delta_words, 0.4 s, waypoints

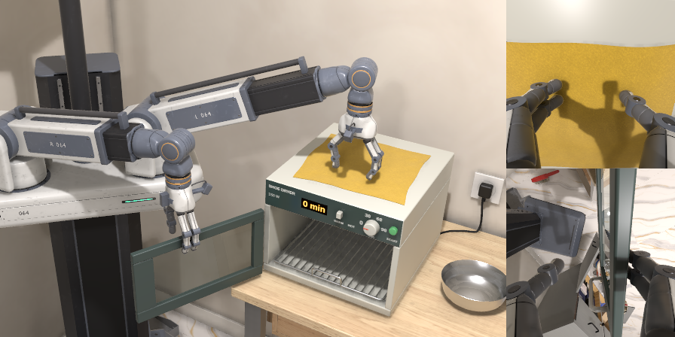R -159 916 1330, 0 100 -1, 53 -1 -85, 71, tips 0 -44 145, 12 44 147, -12 44 147. L 262 785 1453, 0 100 0, -88 0 48, 74, tips 0 47 145, 12 -45 147, -12 -45 147. Camera 1106, 1 48 88, 100 -2 0

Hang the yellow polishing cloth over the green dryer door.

R up 1 tipaway 0 close 3t500500500i500498500m500497500 L right 2 tipaway 0 open 1t500500500i500500500m500500500
